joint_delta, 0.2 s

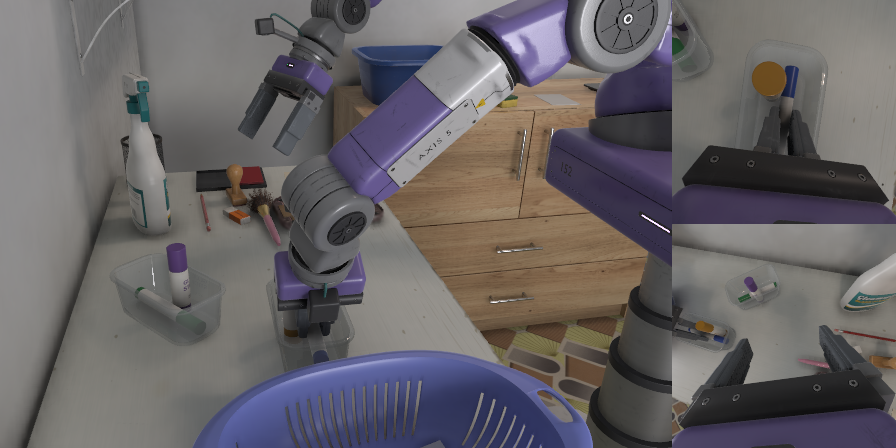R joints 25 41 24 95 136 -16 -3, 619 -190 201, 56 26 -79, 42 -91 0, 94. L joints -6 75 -21 57 33 55 68, 594 76 40, -1 -44 -90, -100 3 0, 16. Torso joints 325. Camera 701 691 463, -19 -89 -42, -98 21 1

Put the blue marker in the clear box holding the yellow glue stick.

R500500500500500500500501 L507515502489501495497484
